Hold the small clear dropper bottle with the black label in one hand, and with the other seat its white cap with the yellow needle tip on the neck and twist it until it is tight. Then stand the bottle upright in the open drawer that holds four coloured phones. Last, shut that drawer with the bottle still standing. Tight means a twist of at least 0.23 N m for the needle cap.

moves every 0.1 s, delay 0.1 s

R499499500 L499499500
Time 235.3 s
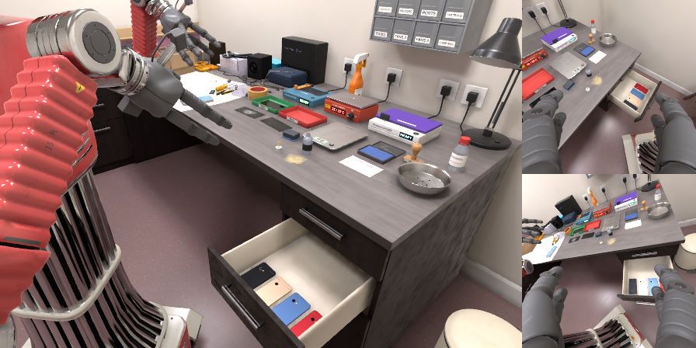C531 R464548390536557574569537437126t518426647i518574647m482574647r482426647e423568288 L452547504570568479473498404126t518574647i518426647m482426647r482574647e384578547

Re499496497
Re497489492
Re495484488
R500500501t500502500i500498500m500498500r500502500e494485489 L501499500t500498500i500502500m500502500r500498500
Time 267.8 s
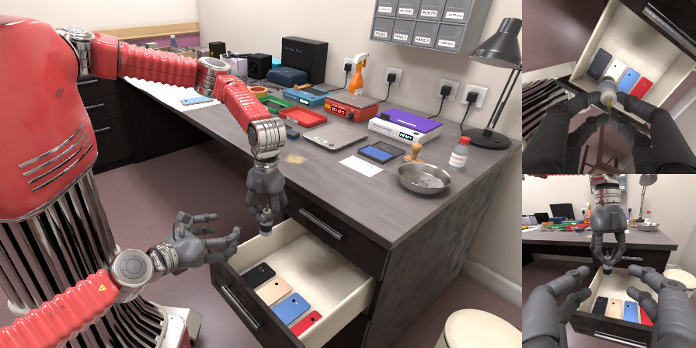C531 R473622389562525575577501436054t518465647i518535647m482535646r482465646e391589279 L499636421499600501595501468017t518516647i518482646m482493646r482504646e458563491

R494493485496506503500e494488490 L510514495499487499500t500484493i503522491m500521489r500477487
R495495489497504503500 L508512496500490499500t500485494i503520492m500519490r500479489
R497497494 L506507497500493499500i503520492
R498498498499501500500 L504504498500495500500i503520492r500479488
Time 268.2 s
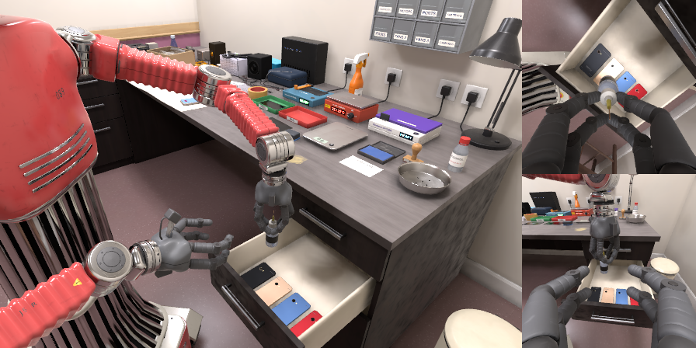C531 R470620382567534566570500429054t518465647i518535647m482535646r482465646e388583275 L504643419500600500599500487017t518516647i518482646m482493646r482504646e459567485

L501501499i503520492
Li503520492
Li503520492
Li503520492
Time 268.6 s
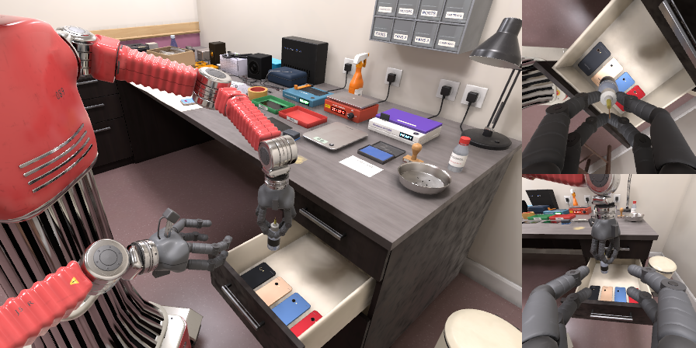C531 R470620381567534565570500428054t518465647i518535647m482535646r482465646e388583274 L505645418499600500600501491017t518516647i518482646m482493646r482504647e459568484

Li503520492
L499499500i503520492
R500504501e492515504 L499504500i503520492e498511501
R500512501e485533507 L499513500i503520492e497527502
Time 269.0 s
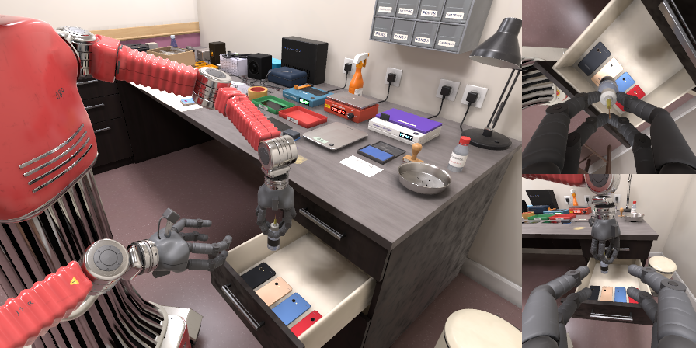C531 R470620381567534565570500428054t518465647i518535647m482535646r482465646e388583274 L505645419500600500600501491017t518516647i518482646m482493646r482504647e459568484

R499522500e481545509 L499522501i503520492e496540502
R499526500e480548510 L499527501i503520492e496543501
R499525500500500500500e482544511 L500525500i503520492e497538501
R499522500e486539510 L499522500i503520492e499534501
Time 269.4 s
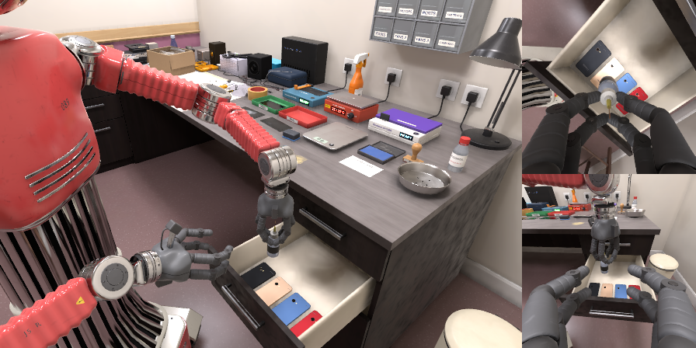C531 R470628381567535566570500429054t518465647i518535647m482535646r482465646e381599278 L505654419499600500600501491017t518516647i518482646m482493646r482504647e457581484

R500519500e489536508 L500519500i503520492e500531501
R500520500e488537510 L500519500i503520492e500532502
R499516500e487539511 L500515500i503520492e501531502
R500507500e487533512 L500507500t500485493i503520492e501524502
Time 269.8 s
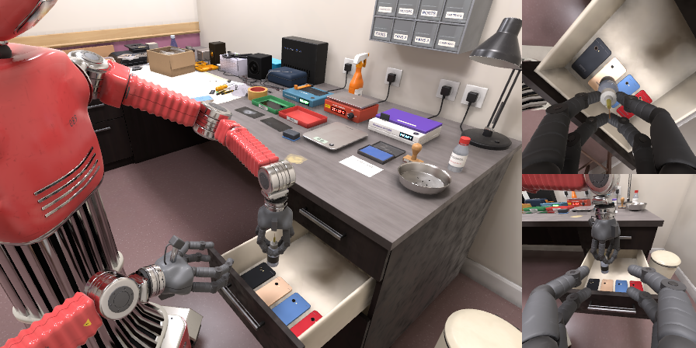C531 R470638381567535566570500429054t518465647i518535647m482535646r482465646e376614281 L504663419499600500600501491017t518516647i518482646m482493646r482504647e457595484

Re491520509 L500500500i503520492e500512501
Li503520492
L499498500i503520492
Li503520492
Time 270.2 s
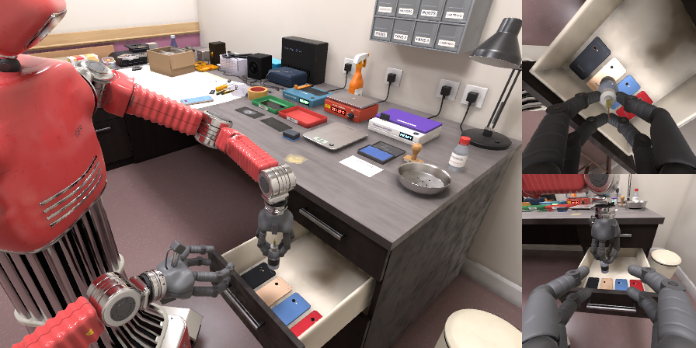C531 R470639381567535566570500429054t518465647i518535647m482535646r482465646e373623285 L505665419500600500600500491017t518515646i518482646m482493646r482504647e457601485

Li503520492
Li503520492
Li503520492
R499499500 Li503520492
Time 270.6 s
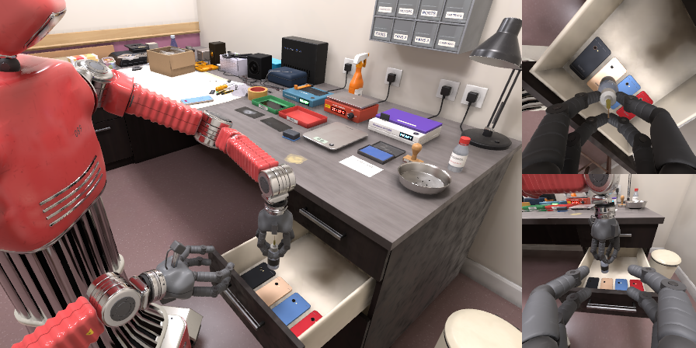C531 R470640381567535566570500429054t518465647i518535647m482535646r482465646e373623285 L505665419499600500600501491017t518515646i518482646m482493646r482504647e457601485

L503502502500498499500i503520492
L508508506500496499500i503520492
L514515511500493499500i503520492
L519521515500491498500i503520492
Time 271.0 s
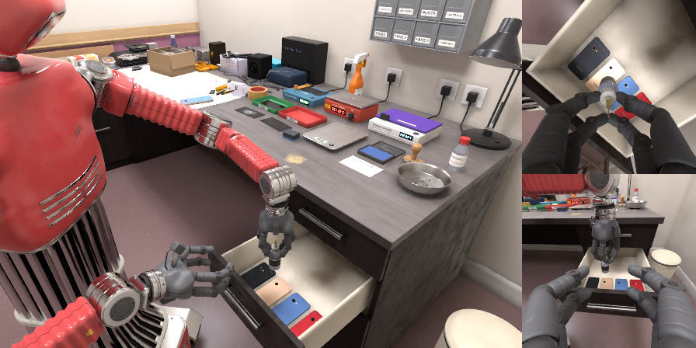C531 R470640381567535566570500429054t518465647i518535647m482535646r482465646e373623285 L506667420500600500600500494017t518515646i518482646m482493646r482504647e457601485

L522526517501489498500i503520492
L523529517501488498500i503520492
L521530516501488498500t500482492i503524490m500523487r500475485
L518529513501489498500t500479490i502528487m500527484r500471482
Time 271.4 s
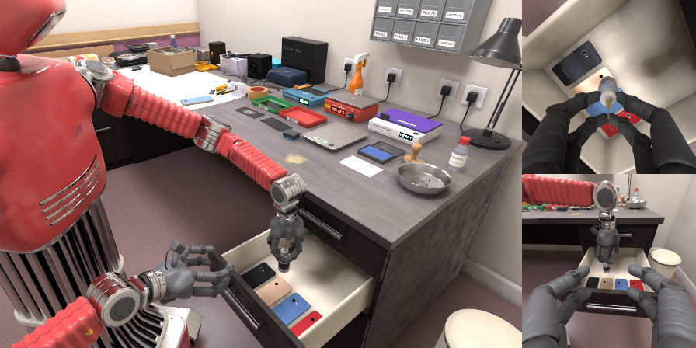C531 R470640381567535566570500429054t518465647i518535647m482535646r482465646e372623285 L515677426502600501600498508017t518515646i518482646m482493646r482504647e456604482

L513525510500490498500t500476488i502532484m500531480r500468478
L509521506500492498500t500474486i502536481m500534477r500465474
L505517504501495498500t500471484i502540477m500537473r500462470
L502512501501497499500t500474486i502536480m500534476r500465474
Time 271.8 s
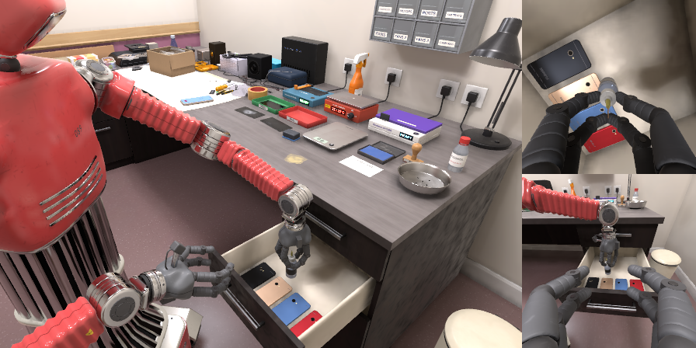C531 R470640381567535566570500429054t518465647i518535647m482535646r482465646e372623285 L521689431503600502597496522016t518514646i518482646m482494646r482503646e455606476

L501506501500498499500t500481490i502528487m500526484r500473482
Lt500487494i503520492m500519490r500480489
Li503520492
Lt500486494i503520492
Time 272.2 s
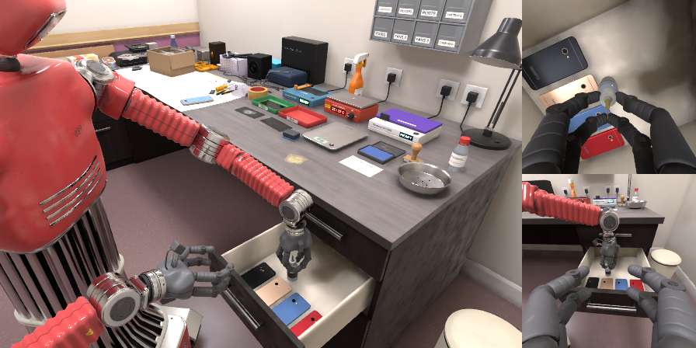C531 R470640381567535566570500429054t518465647i518535647m482535646r482465646e373623285 L522692431504600503597495525017t518515646i518482646m482493646r482503646e455608474

Li503520492
Li503520492
L500500500i503520492
L500502500i503520492
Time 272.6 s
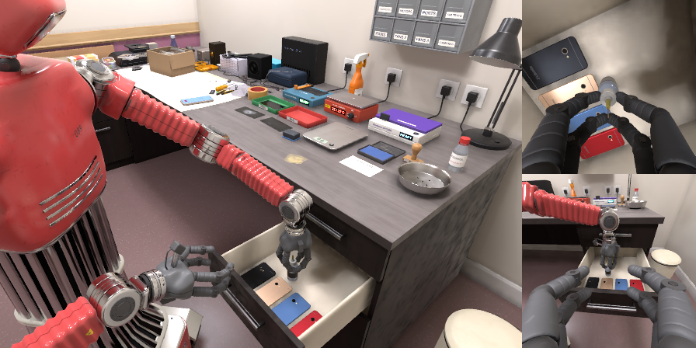C531 R470640381567535566570500429054t518465647i518535647m482535646r482465646e373623285 L522692431504600503597495525017t518515646i518482646m482493646r482503646e455608474

L499504500i503520492
L499504500i503520492
L499505501i503520492
L500504500i503520492
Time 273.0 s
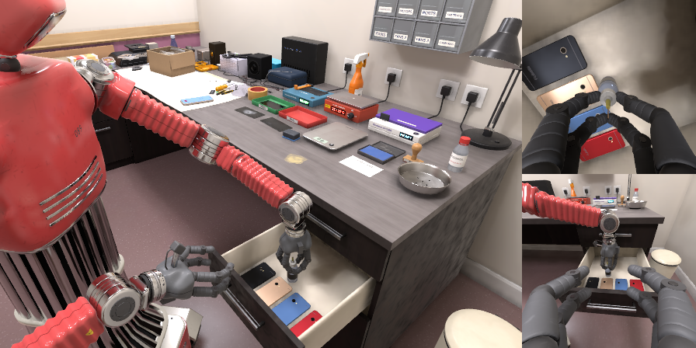C531 R470640381567535566570500429054t518465647i518535647m482535646r482465646e373623285 L522694431504600503597495525017t518515646i518482646m482493646r482503646e455608473

L500503500i502520492
L499498500t500484493i502521491m500521489r500478487
L499498500t500482492i502524490m500524487r500476485
Li502524490
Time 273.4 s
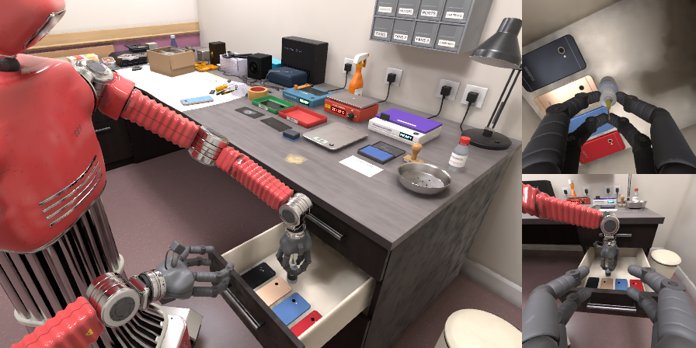C531 R470640381567535566570500429054t518465647i518535647m482535646r482465646e372623285 L522695431504600503597495525017t518515646i518482646m482493646r482503646e455608472

Li502524490
Li502524490
Li502524490
Lt500485494i502521492m500520490r500479488
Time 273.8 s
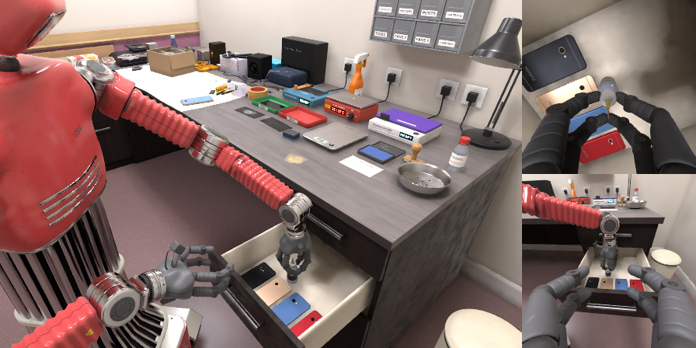C531 R470640381567535566570500429054t518465647i518535647m482535646r482465646e372623285 L522695431504600503597495525017t518515646i518482646m482493646r482503646e455608472

Lt500494497i501509497m500509496r500491495
Lt500501500i500501500m500501500r500500501
Li500499500m500499500r500501500
hold
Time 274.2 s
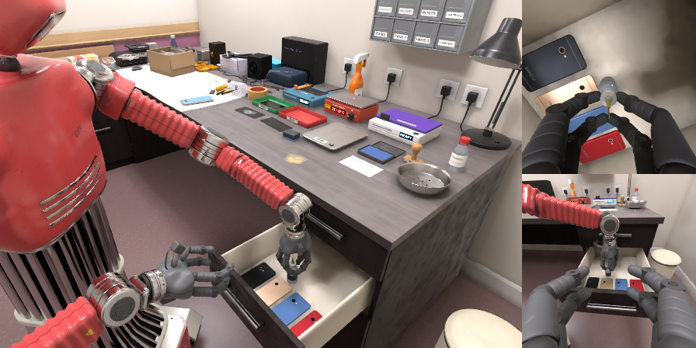C531 R470640381567535566570500429054t518465647i518535647m482535646r482465646e372623285 L522695431504600503597495525019t518516646i518481646m482492646r482504647e455608472

Lt500500499i500499500m500499500r500500499
Lt500502499i500498499m500498499r500501499
Lt500506500i500494500m500493500r500506500
Lt500510500i500490500m500486500r500513500
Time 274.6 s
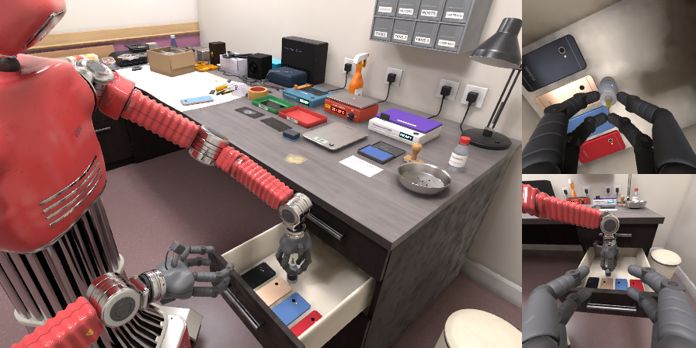C531 R470640381567535566570500429054t518465647i518535647m482535646r482465646e372623285 L522695431504600503597495525022t518518646i518479646m482490646r482506647e455608472

Lt500511500i500489500m500484500r500519500
Lt500507500i500492500m500488500r500517500
Lt500502500i500497500m500493500
Lt500499500i500500501
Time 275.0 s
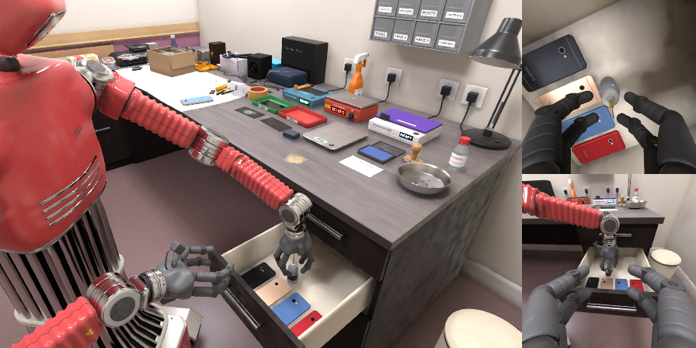C531 R470640381567535566570500429054t518465647i518535647m482535646r482465646e372623285 L522695431504600503597495525045t518530646i518468646m482475646r482523647e455608472

L499493496i500502500
L498487491t500499501i500503500
L495477485i500503500
L490471481i500503500
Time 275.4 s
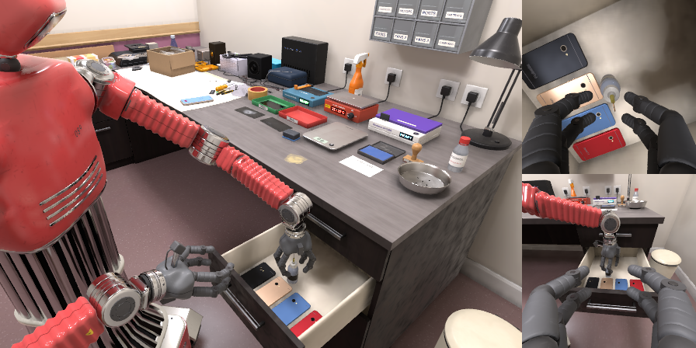C531 R470640381567535566570500429054t518465647i518535647m482535646r482465646e373623285 L522693429505600503597495525043t518529646i518469646m482472646r482528647e455608472

L479470485502505500500
L468474493504512500500
L456477501505517500500
L450477504506519499500
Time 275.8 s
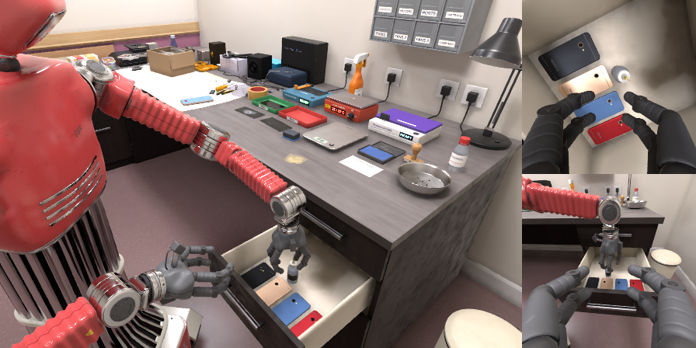C531 R470640381567535566570500429054t518465647i518535647m482535646r482465646e372623285 L514682424505600505598494518040t518528647i518472646m482472646r482528647e455607478

L446477505506519499500
L445476505506519500500
L446477505506519500500
L447479504506519500500
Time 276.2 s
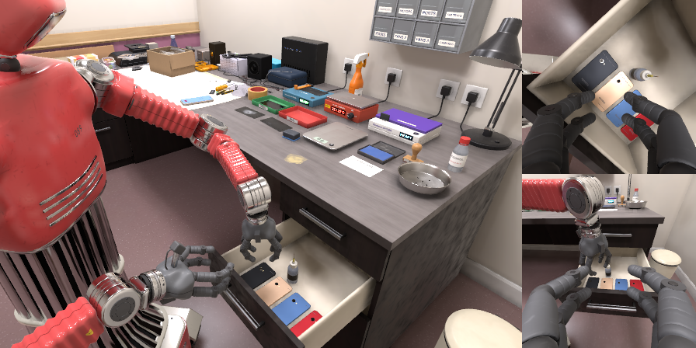C531 R470640381567535566570500429054t518465647i518535647m482535646r482465646e373623285 L494673426510599511599491491040t518528647i518472646m482472646r482528647e452606492

L447484497506519500500
L446490488506519500500
L447496479506519500500
L447500475506519500500
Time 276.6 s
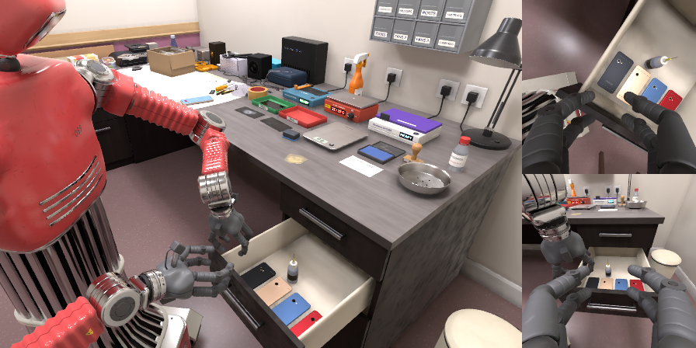C531 R470640381567535566570500429054t518465647i518535647m482535646r482465646e373623285 L473667425515598516593492465040t518528647i518472646m482472646r482528647e450606496

L452506476506519500500e505507470
L461513480506519499500e509500470
L476525488506518499500e507498477
L491535496506517499500
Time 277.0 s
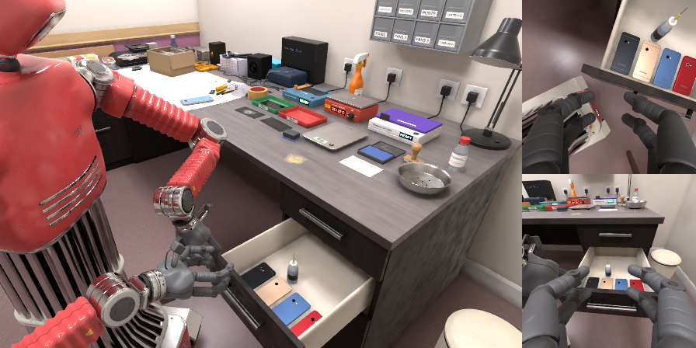C531 R470640381567535566570500429054t518465647i518535647m482535646r482465646e373623285 L454669415520596520580495441040t518528647i518472646m482472646r482528647e453609485

L502536504504514500500
L507529507503511500500
L508521508502508500500
L507514506502505500500
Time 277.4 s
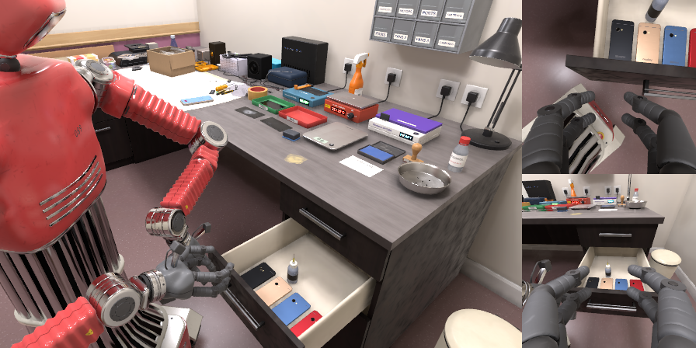C531 R470640381567535566570500429054t518465647i518535647m482535646r482465646e373623285 L453683415526594521566499425040t518528647i518472646m482472646r482528647e453609481

L505506504501503500500
L502502502
hold
hold
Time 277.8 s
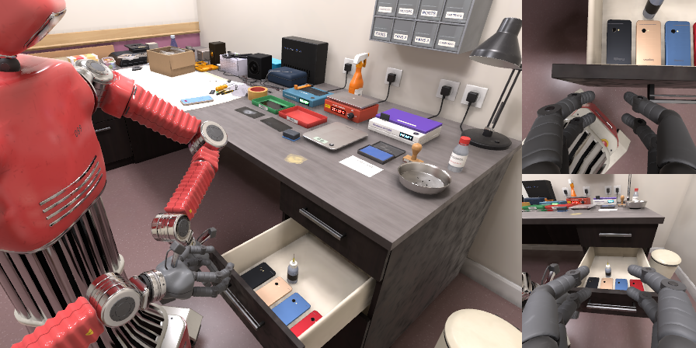C531 R470640381567535566570500429054t518465647i518535647m482535646r482465646e372623285 L455687417527594522562501422040t518528647i518472646m482472646r482528647e452609482

L503498503500500499500
L508499506501500498500
L514499511502500497500
L519500514503500496500
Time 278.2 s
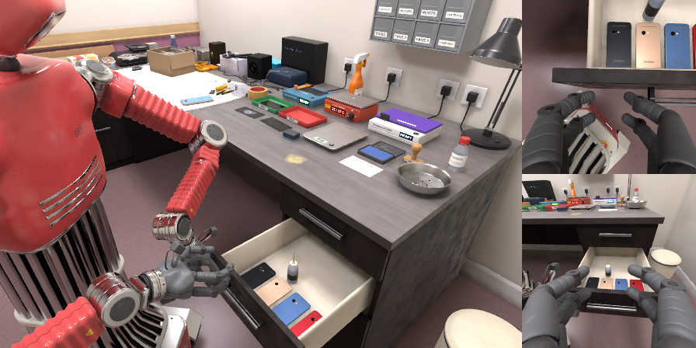C531 R470640381567535566570500429054t518465647i518535647m482535646r482465646e373623285 L456687419528593522562500422040t518528647i518472646m482472646r482528647e453609483

L526499520504500495500
L531500525505500494500
L536500529505500492500
L539500531506500491500
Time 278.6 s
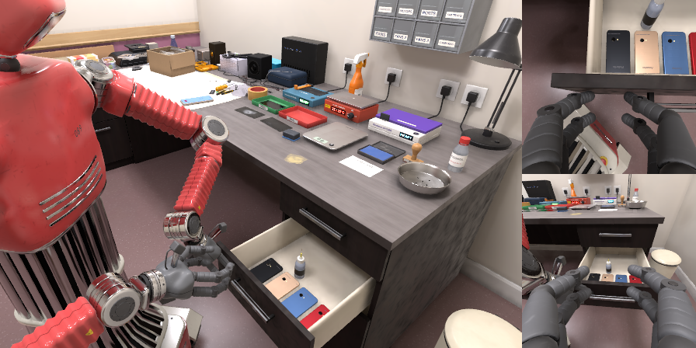C531 R470640381567535566570500429054t518465647i518535647m482535646r482465646e372623285 L466688426533591527562500422041t518528647i518472646m482472646r482528647e454606487

L542500532507500491500
L542500533507500492500
L542500533506500492500
L541500533506500491500
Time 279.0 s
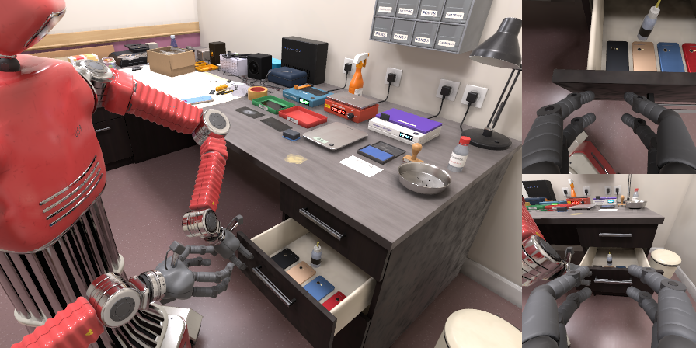C531 R470640381567535566570500429054t518465647i518535647m482535646r482465646e372623285 L481689438543584534562500422041t518528647i518471646m482472646r482528647e455602491

L542500533507500491500
L540500531506501492500t500499499
L536500528506501493500i500501501
L532500526505500493500
